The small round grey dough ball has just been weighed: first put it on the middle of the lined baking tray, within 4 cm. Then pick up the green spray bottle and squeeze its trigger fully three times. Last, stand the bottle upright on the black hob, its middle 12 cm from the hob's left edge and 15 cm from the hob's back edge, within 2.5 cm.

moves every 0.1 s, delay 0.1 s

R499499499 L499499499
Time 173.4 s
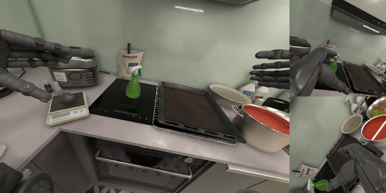C533 R578506314437528573577534554096t515488623i521606624m504606625r487607622l472604602e633546250 L461522296586538533518538409096t515512623i521394624m504394625r487393622l472396602e442589261

hold
Ri501500500r500489501l500498501
Ri502500500m501500500r500458494l502476507
Rm502500500r502437467l506446496
Rm502500500r503449447l507439468
Ri501500500r502476456l504462454
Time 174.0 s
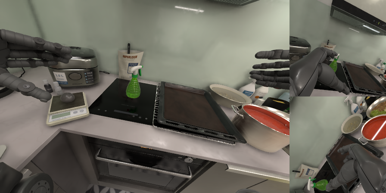C533 R578506314437528573577534554096t515488623i523605624m505606625r488563614l474578609e633546250 L461521296586538533518538409096t515512623i521394624m504394625r487393622l472396602e442589261

Rr501496479l502488463
Rl500500483
Rr500501495l501500494
R500497498 L499500499
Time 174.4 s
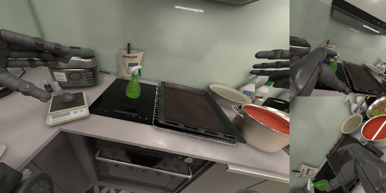C533 R578506314437528573577534554096t515488623i524605624m506606625r490539570l479539562e633546250 L461521296586538533518538409096t515512623i521394624m504394625r487393622l472396602e442589261

R500493497e501496499 L499501499e503501496
R501489497r500500499e503491498 Le506501492
R500485497501500500500e504486498 L500500499e509499488
R500482498e505482498 Le511499485
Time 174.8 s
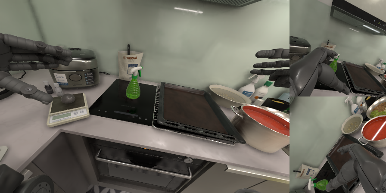C533 R578506314437528573577534554096t515488623i524605624m506606625r490540566l479539559e633546250 L460524297586538533518538409096t515512623i521394624m504394625r487393622l472396602e442591261

R499479498e505478498 Le512498483
R499478499e505475498 Le512496481
R499478499e505475498 Le512495481
R499478500e505475499 L498500499e512494481
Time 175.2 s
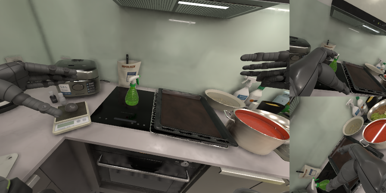C530 R574509320437528572577533554096t515488623i524605624m506606625r490540566l479539559e631547256 L457533302586538534519539410096t515512623i521394624m504394625r487393622l472396602e443599260

R498481500e504477499 Le511494483
R498482501e504479499 L499499500e510494486
R498486501e503484500 L499500500e508495489
R497490501e502488501 L499499500e505496493
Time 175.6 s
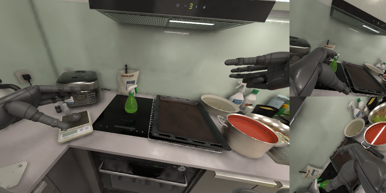C528 R570512326437528572577533555096t515488623i524605624m506606625r490540566l479539559e629548261 L453544307586538534519539410096t515512623i521394624m504394625r487393622l472396602e443608258

R497495501499500500500
R498498501
hold
hold
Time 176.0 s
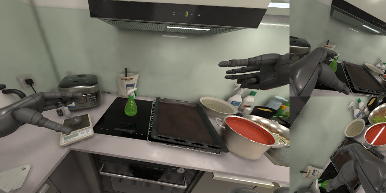C527 R568513328436528572577534554096t515488623i524605624m506606625r490540566l479539559e629548263 L452547309586538534519538410096t515512623i521394624m504394625r487393622l472396602e443610258

hold
hold
R497499500500499501500
R492501502499497504500
R483504506496494509500e500503508
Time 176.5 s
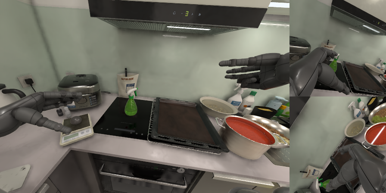C527 R568513328436528571576535555096t515488623i524605624m506606625r490540566l479539559e629548263 L452547308586538534519538410096t515512623i521394624m504394625r487393622l472396602e443610258

R472507509493490515500e499503512
R462509510489486522500e498505517
R452510510484483529500e497508524
R444509508479480536500e495510528
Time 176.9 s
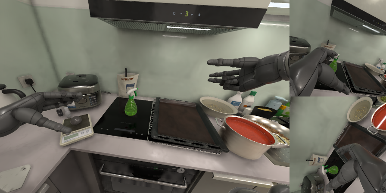C527 R557515331421518559557556560096t515488623i524605624m506606625r490540566l479539559e628549267 L452547308586538534519538410096t515512623i521394624m504394625r487393622l472396602e443610258

R437507504472479541500
R433503499464479545500
R432498496454479547500
R432492495444479548500e484510543
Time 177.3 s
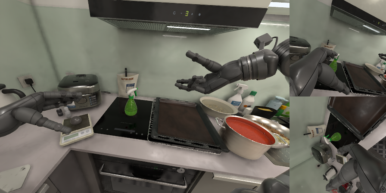C527 R532517331407487534500593537096t515488623i524605624m506606625r490540566l479539559e626553280 L452547308586538534519538410096t515512623i521394624m504394625r487393622l472396602e443610257

R436487496436481546500e479510546
R439485500428482541500e476509546
R442486507421483536500
R443490516416485531500e470505543
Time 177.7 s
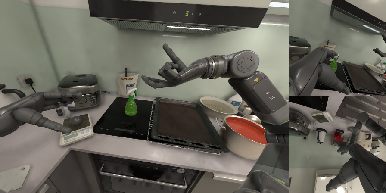C527 R509511331415461537447570452096t515488623i524605624m506606625r490540566l479539559e619556297 L452547308586538534519538410096t515512623i521394624m504394625r487393622l472396602e443610257

R443498523413487524500e468502539 Le501499500
R442508529412488518500e467500537
R440520532412490512500e464497535
R439533533414493507500e463497532
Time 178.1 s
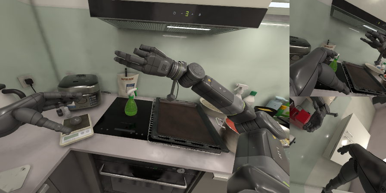C527 R487513342416490554452467419096t515488623i524605624m506606625r490540566l479539559e606558313 L452547308586538534519538410096t515512623i521394624m504394625r487393622l472396602e444610257

R442544529420496502500
R445553525425500499500
R452557519433503496500
R459559514441506494500e471493516
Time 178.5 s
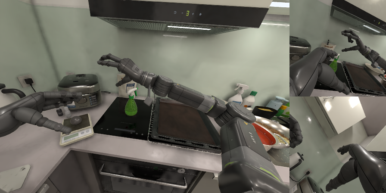C528 R465533353414537535457411488096t515488623i524605624m506606625r490540566l479539559e593556324 L452547308586538534519538410096t515512623i521394624m504394625r487393622l472396602e444609257

R467556509450508492500
R475551505459509492500
R482544503468508492500
R488534501477507494500e487496505
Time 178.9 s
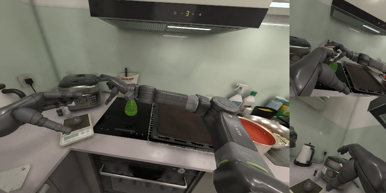C527 R454556356421560510451427547096t515488623i524605624m506606625r490540566l479539559e582554330 L452547308586538534519538410096t515512623i521394624m504394625r487393622l472396602e444610257

R493521500486505496500
R497509498493503498500
R499503498
hold
